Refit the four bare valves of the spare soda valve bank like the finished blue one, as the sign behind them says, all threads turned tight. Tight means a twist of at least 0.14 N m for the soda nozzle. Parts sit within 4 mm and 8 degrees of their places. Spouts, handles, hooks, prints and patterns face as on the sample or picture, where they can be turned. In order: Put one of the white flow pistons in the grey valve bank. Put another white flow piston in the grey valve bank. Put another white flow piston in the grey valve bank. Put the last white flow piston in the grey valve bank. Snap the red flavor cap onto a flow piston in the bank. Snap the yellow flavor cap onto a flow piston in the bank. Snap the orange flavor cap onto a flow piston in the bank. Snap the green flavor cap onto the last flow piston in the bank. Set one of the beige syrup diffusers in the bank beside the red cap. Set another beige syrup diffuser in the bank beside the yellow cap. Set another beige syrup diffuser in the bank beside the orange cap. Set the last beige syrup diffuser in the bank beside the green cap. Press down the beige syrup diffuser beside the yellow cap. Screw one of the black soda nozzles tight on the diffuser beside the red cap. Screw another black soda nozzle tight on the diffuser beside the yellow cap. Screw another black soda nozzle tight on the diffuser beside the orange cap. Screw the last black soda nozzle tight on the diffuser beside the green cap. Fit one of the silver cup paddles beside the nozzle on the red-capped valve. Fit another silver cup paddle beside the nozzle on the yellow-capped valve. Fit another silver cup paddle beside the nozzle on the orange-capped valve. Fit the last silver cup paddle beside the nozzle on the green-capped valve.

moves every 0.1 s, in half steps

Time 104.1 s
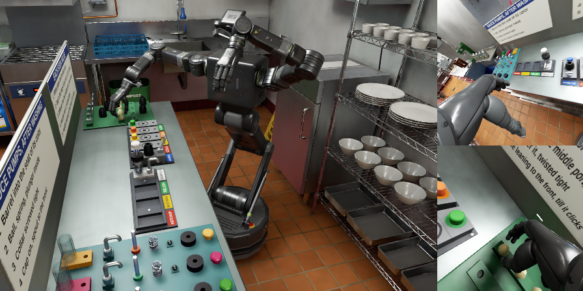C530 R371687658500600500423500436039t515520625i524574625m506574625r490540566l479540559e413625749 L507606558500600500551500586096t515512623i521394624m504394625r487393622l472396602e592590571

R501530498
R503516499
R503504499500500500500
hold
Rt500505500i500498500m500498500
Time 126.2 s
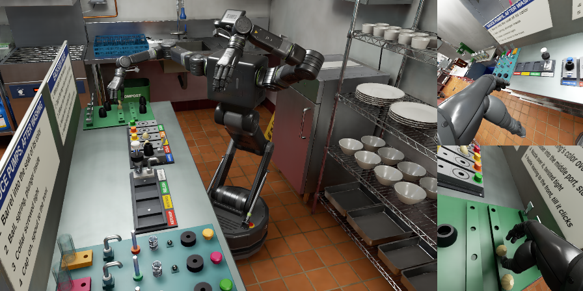C530 R360682693500600500465500406040t514519624i524574625m506574625r490541566l479539560e427625763 L507606559500600500551500586096t515512623i521394624m504394625r487393622l472396602e592590571

R501498498
hold
hold
hold
R502498496
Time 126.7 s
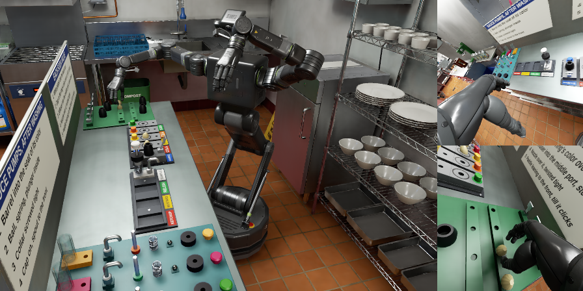C530 R360682693500600500465500406040t514519624i524574625m506574625r490541566l479539560e427625763 L507606559500600500551500586096t515512623i521394624m504394625r487393622l472396602e592590571

R501498494
hold
hold
hold
R501516498
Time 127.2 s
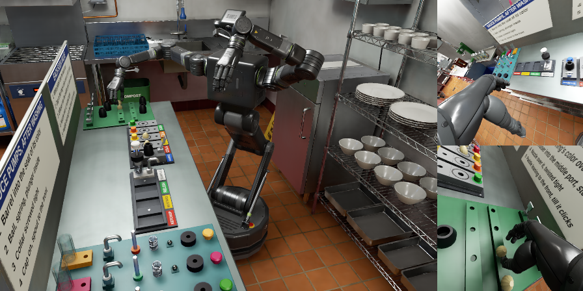C530 R360682693500600500465500406040t514519624i524574625m506574625r490541566l479539560e427625763 L507606559500600500551500586096t515512623i521394624m504394625r487393622l472396602e592590571

R501534498
R501538498
R501530498
R501516498
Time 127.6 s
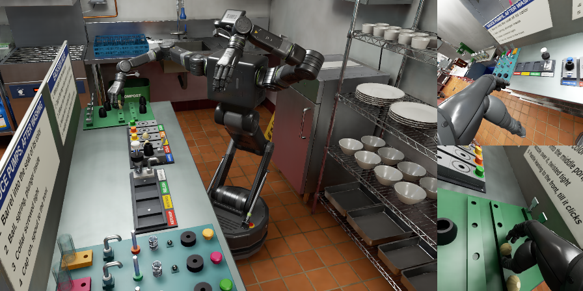C530 R360689693500600500465500406040t514519624i524574625m506574625r490541566l479539560e426626762 L507606559500600500551500586096t515512623i521394624m504394625r487393622l472396602e592590571

hold
R503498497
Rt501503500i500497500m500497500
Rt501508500i500491500m500492500
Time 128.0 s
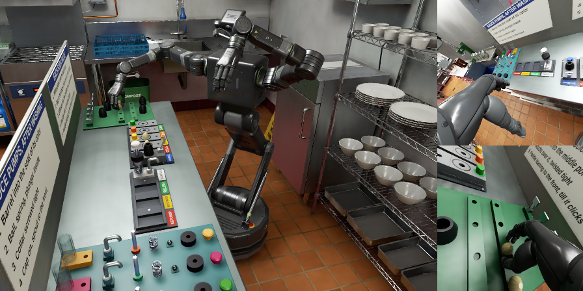C530 R360690693500600500465500406038t515520624i524573625m506574625r490541566l479539560e426626762 L507606559500600500551500586096t515512623i521394624m504394625r487393622l472396602e592590571

Rt500512500i500488500m500488500
Rt500511500i500494500m500489500
Rt500499500i500497500m500499500
Rt501510497i499495498m499495497r500500499l500500499
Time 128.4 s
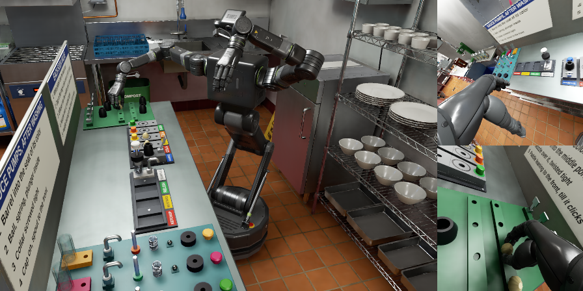C530 R360690693500600500465500406023t515526625i524565626m507565626r490541566l479539560e426626762 L507606558500600500551500586096t515512623i521394624m504394625r487393622l472396602e592590571

Rt502521493i498489497m499490495r500500497l500500497
Rt503530489i498486495m499487494l501500497
R501496498r500500497
R501484498i498485495m500485494r500500497l501501497
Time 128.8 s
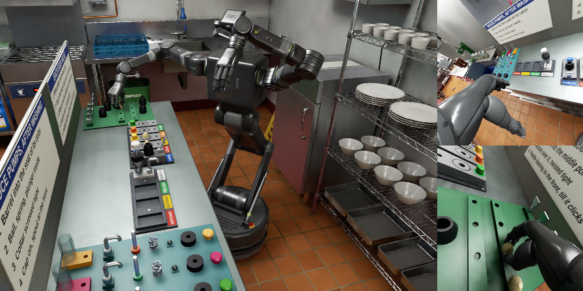C530 R360690693500600500465500406020t515528624i524563625m505565625r490541563l479539557e426626762 L507606559500600500551500586096t515512623i521394624m504394625r487393622l472396602e592590571

R502470496i497485495
R508456486r500500497l500500498
R519448473t503529489l500500498
R532450453r500501497l500500498
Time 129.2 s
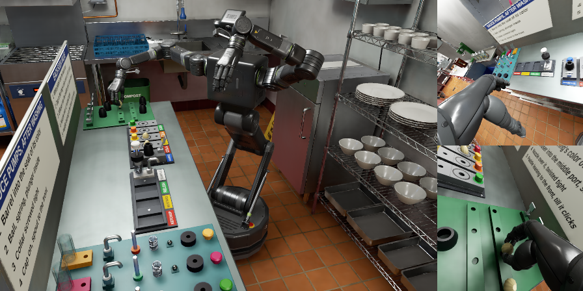C530 R361683691500600500465500406020t515528624i524563625m506564625r490541560l479539554e427625763 L507606559500600500551500586096t515512623i521394624m504394625r487393622l472396602e592590571

R546458433
R555468417
R558476412501500498500t502528489r499501499l500501499e478496481
R561482409e471504476
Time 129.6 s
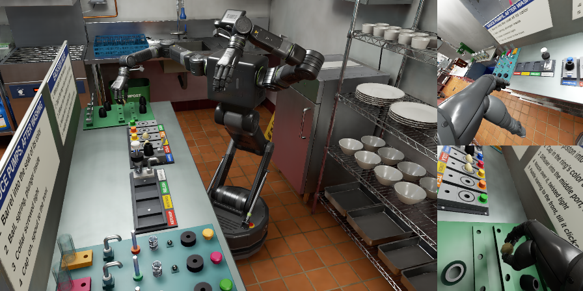C530 R371675677500600500465500406020t515528624i524563625m506565625r490541557l479540552e424622760 L507606559500600500551500586096t515512623i521394624m504394625r487393622l472396602e592590571

R560486411
R560490411r500501499l500501499
R561492409
R561494409
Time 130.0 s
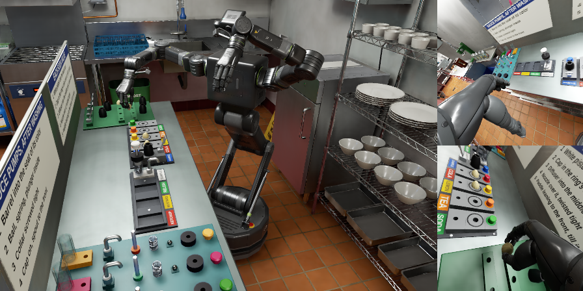C530 R385673656500600500465500406020t515529624i524563625m506565625r490543556l478541551e416623753 L507606559500600500551500586096t515512623i521394624m504394625r487393622l472396602e592590571

R560496411
R563500410
R560502411
R560506411
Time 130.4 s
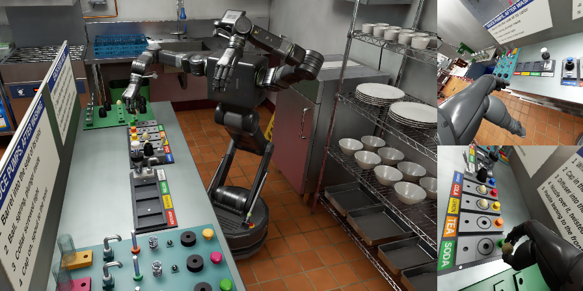C530 R397673638500600500465500406020t515529624i524563625m506565625r490543556l478541551e406627739 L507606558500600500551500586096t515512623i521394624m504394625r487393622l472396602e592590571

R560508413
R556512420499500502500
R549518432e474520418
R533526456e485512447
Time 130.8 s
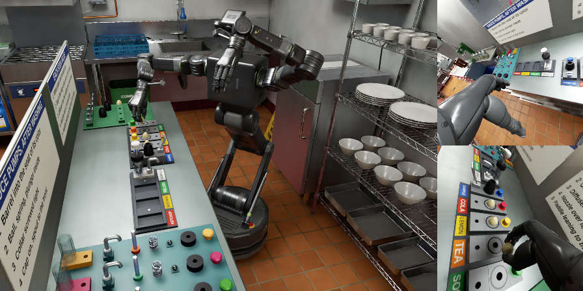C530 R408676621500600500465500406020t515529624i524563625m506565625r490543556l478541551e398633721 L507607558500600500551500586096t515512623i521394624m504394625r487393622l472396602e592590571

R519530478500500500500
R507520494
hold
hold
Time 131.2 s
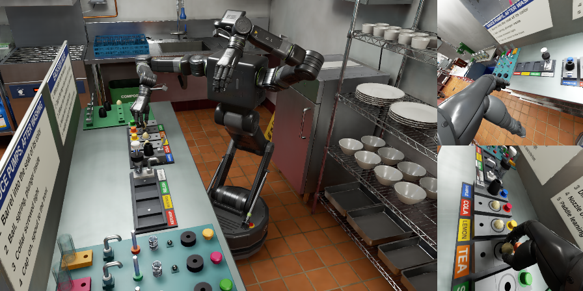C530 R411681618500600500465500406020t515529624i524563625m506565625r490543556l478541551e397634717 L507607558500600500551500586096t515512623i521394624m504394625r487393622l472396602e592590571

R502498501
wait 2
R502498501
R501498503
hold
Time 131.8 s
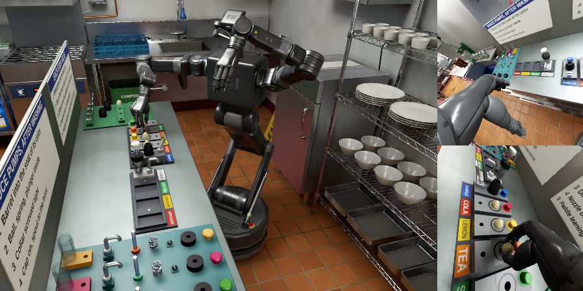C530 R411681618500600500465500406020t515529624i524563625m506565625r490543556l478541551e397634717 L507607558500600500551500586096t515512623i521394624m504394625r487393622l472396602e592590571

hold
hold
R504504500
R504510500
R504514500
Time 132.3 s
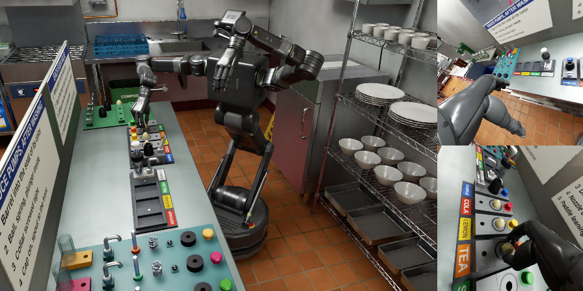C530 R411682618500600500465500406020t515529624i524563625m506565625r490543556l478541551e397635717 L507607558500600500551500586096t515512623i521394624m504394625r487393622l472396602e592590571

R503514499
R502518501
R502524501
R501530503
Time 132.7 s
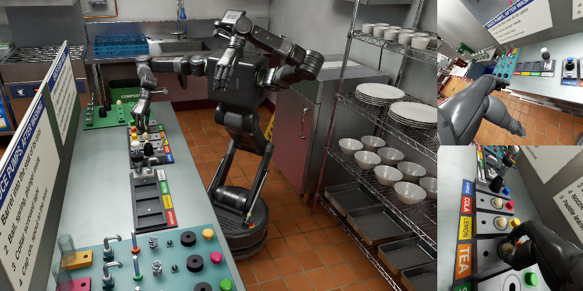C530 R411685618500600499465499406020t515529624i524563625m506565625r490543556l478541551e397635717 L508606558500600500551500586096t515512623i521394624m504394625r487393622l472396602e592590571

R501532503
R501526503
hold
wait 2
R501512503
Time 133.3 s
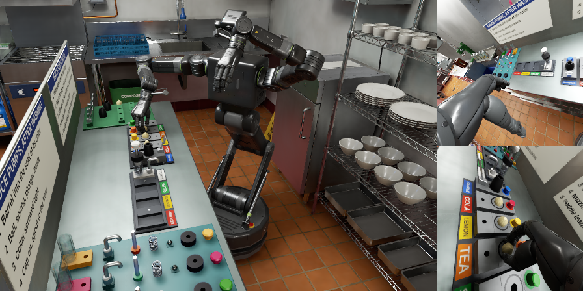C530 R411686618500600498465498406020t515528624i524563625m506564625r490543556l478541551e397636717 L508606559500600500551500586096t515512623i521394624m504394625r487393622l472396602e592590571

R501500503t502522493i498489496m500489496
R501498503t501507498i499496499m500496499
Rt500499500i500501500m500501500
Rt500499500
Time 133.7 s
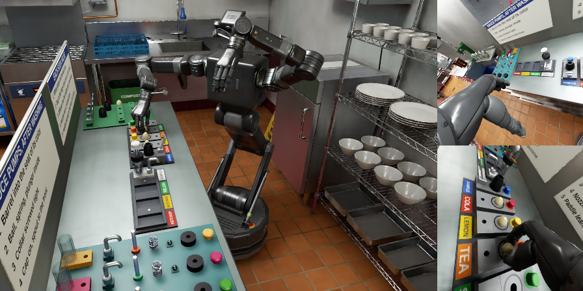C530 R411686618500600500465500406023t515527624i524564626m506565625r490543556l478541551e397636717 L507607558500600500551500586096t515512623i521394624m504394625r487393622l472396602e592590571

Rt500499500i500501500m500501500
Rt500498500i500502500m500502500
Rt500496500i500503500m500503500
Rt500497500i499503500m500503500
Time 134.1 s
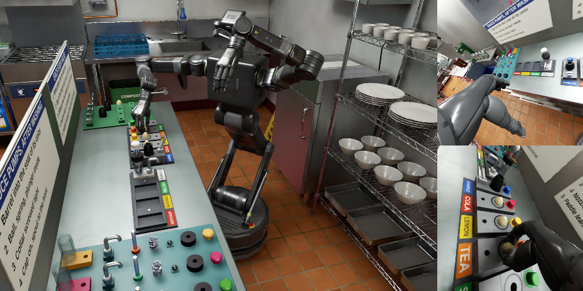C530 R411686618500600500465500406028t515524624i524566625m506568625r490543556l478541551e397636717 L507607558500600500551500586096t515512623i521394624m504394625r487393622l472396602e592590571

R500496500i499503500m500503500
R500482500
R498466504t500497500i500505500m500503500r500499502l500499501
R488456521500498500500t500496500i501505500m500503500r500497503l501497503
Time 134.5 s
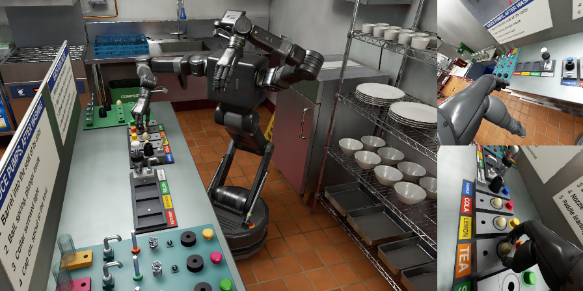C530 R411684618500600500465500406032t515523624i523569626m506571625r490543556l478541551e397635718 L507607558500600500551500586096t515512623i521394624m504394625r487393622l472396602e592590571

R476456542500496500500r500498506l501498505
R464464565500496500500r500499504
R453474580500496500500r500500503l500500502
R446482590501496498500t500500501r500500502l500500502
